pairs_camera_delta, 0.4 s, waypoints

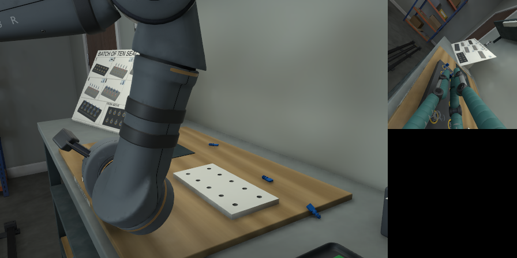R -177 48 663, -36 -10 93, -11 -98 -15, 13. Base. Camera 278, -4 -97 -25

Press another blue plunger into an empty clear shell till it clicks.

position x=+1 y=+10 z=+2 rotation rx=-0.1 ry=+0.0 rz=+0.0 grip=-10
